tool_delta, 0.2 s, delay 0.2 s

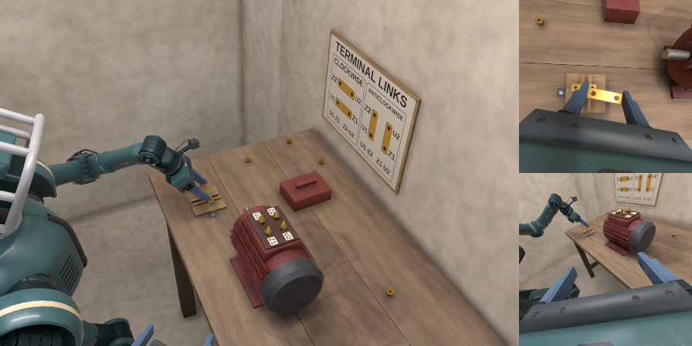R -149 845 519, 22 34 92, 98 -7 -20, 110. L -159 983 1083, 58 80 14, 22 1 -98, 59. Base. Camera 1074, 0 65 76, 100 0 0

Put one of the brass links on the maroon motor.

R500500500 L583583462468501542490 B500500500
